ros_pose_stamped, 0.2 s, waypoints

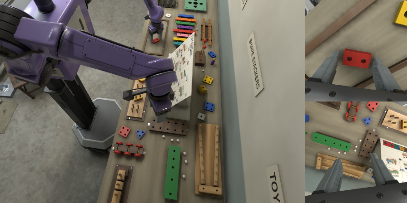R 530 -320 381, 0 0 -100, -48 88 0, 56. L 428 441 24, -1 0 -100, 73 69 -1, 68. Base. Camera 551 -605 950, -6 49 -87, 99 14 1
right_pose: {position: {x: 0.5302, y: -0.3201, z: 0.3815}, orientation: {x: -0.248, y: 0.969, z: 0.001, w: 0.001}}
right_gripper: {position: 0.0561}
left_pose: {position: {x: 0.4281, y: 0.4414, z: 0.0237}, orientation: {x: -0.396, y: -0.918, z: 0.002, w: 0.002}}
left_gripper: {position: 0.0675}
base: {forward: 0.0000, left: 0.0000, turn_left: 0.000}

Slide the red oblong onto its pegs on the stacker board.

right_pose: {position: {x: 0.5304, y: -0.3204, z: 0.3813}, orientation: {x: -0.248, y: 0.969, z: 0.001, w: 0.001}}
left_pose: {position: {x: 0.4282, y: 0.4415, z: 0.0125}, orientation: {x: -0.395, y: -0.918, z: 0.002, w: 0.001}}
